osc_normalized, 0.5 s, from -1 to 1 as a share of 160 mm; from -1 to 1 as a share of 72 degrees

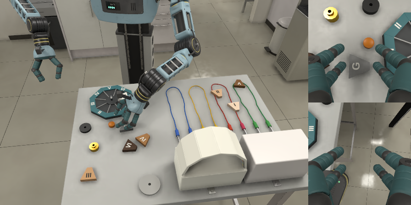R 442 -270 111, 53 21 -83, 36 -93 0, 52, tips 19 -34 131, 19 34 131, -19 34 131, -19 -34 131. L 592 78 51, 21 -57 -79, -94 -35 0, 51, tips 19 34 131, 19 -34 131, -19 -34 131, -19 34 131. Base. Camera 1199 296 786, -69 -10 -71, -13 99 -1

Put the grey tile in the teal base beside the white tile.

[-0.002, 0.012, -0.004, 0.000, 0.000, 0.000, 0.07, 0.000, 0.000, 0.000, 0.000, 0.000, 0.000, 0.000, 0.000, 0.000, 0.000, 0.000, 0.000, -0.006, 0.005, 0.002, 0.000, 0.000, 0.000, 0.08, 0.000, 0.000, 0.000, 0.000, 0.000, 0.000, 0.000, 0.000, 0.000, 0.000, 0.000, 0.000, 0.000, 0.000, 0.000]
